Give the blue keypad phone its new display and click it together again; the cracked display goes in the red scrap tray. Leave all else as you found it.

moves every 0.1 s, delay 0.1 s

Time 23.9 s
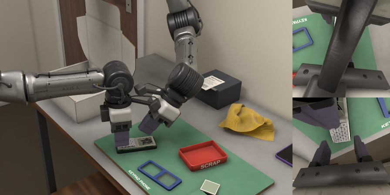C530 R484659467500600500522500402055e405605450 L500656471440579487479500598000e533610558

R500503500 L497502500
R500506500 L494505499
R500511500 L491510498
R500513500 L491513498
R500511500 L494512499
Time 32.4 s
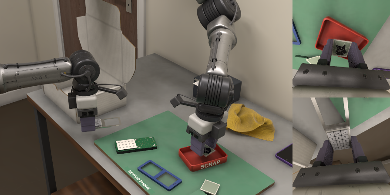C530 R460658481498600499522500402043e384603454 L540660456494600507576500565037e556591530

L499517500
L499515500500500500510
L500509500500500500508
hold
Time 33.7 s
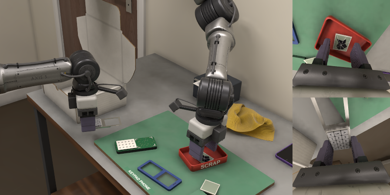C530 R460658481498600499522500402043e384603454 L540661454493600506571500571049e554591529

L500496485501469503500
L500499483501466503500
L500499483501466503500
L500499482501466503500
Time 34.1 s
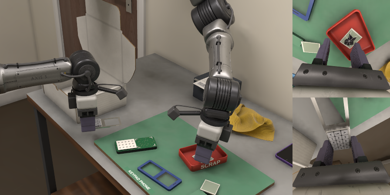C530 R460658481498600499522500402043e384603454 L540659448486599503531501595049e551592526

L501499482501466502500
L501499482501465502500
L501499482501466503500
L501499482501466503500
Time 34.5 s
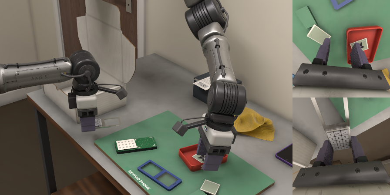C530 R460658481498600499522500402043e384603454 L540658440482598497480500598049e546593521

L501499482501466503500
L502500482501466503500
L502499482501466502500
L502499483501468502500
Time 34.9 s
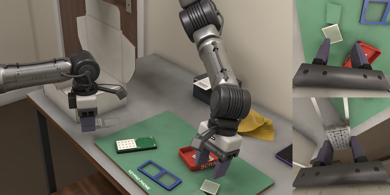C530 R460658481498600499522500402043e384603454 L541658432482598489434496575049e541593517

L501499485501471502500
L501499489500479502500
L501499493500487501500
R500500500 L501500497500494500500
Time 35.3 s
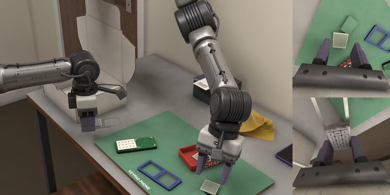C530 R460658481498600499522500402043e384603454 L542658426484597483411493546049e537592512

hold
L500500501500500500500
hold
L500501500
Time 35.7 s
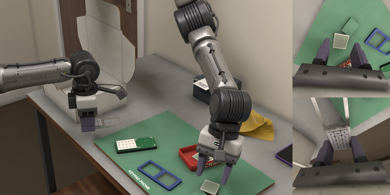C530 R460658481498600499522500402043e384603454 L542658426485597483410493543049e536592512

L499504500
L499508500
L499514500
L498517499
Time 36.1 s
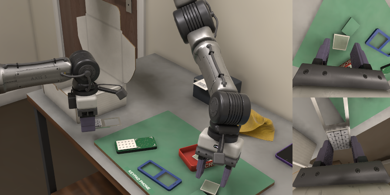C530 R460658481498600499522500402043e384603454 L542660426484597483410493543049e536591511

L497515499
L498510500500499499500
L500506500
L500503500500500500485
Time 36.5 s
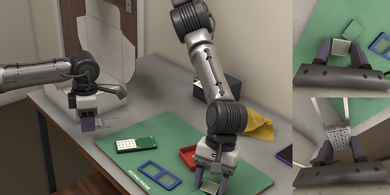C530 R460658481498600499522500402043e384603454 L541666426485597483410494542049e533590508

hold
hold
hold
hold
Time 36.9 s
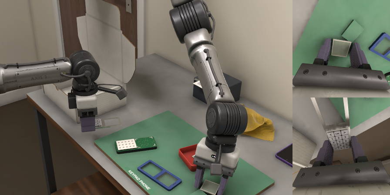C530 R460658481498600499522500402043e384603454 L541666426485597483410493542042e533590508

hold
L500499500
L500495500500500500496
L499489501500501500500
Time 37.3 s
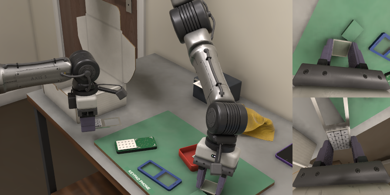C530 R460658481498600499522500402043e384603454 L541666426485597483410493542037e533590508

L492485509500505499500
L484485518501510498500
L474492529501517498500
L468498536501521497500
